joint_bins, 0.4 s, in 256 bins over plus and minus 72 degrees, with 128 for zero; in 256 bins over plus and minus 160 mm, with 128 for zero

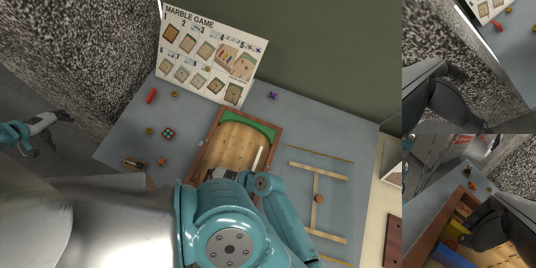R joints -50 36 16 124 78 -51 -69, 179 -289 44, 4 9 -99, 54 83 10, 7, tips 15 36 124, 20 57 126, 5 59 125. L joints 5 56 -28 131 29 -64 33, 371 241 127, 0 0 -100, -95 32 0, 96, tips 15 12 123, 21 -106 124, 4 -106 125. Torso joints 395. Base. Camera 42 -207 808, 39 -4 -92, -8 -100 1

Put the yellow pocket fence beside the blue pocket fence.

128 128 128 127 128 128 128 21 126 113 134 129 140 132 128 133 130 128 128 128 128 128 128 128 255 128 128 128 128 128 128 128 128 128 128 128 128 128
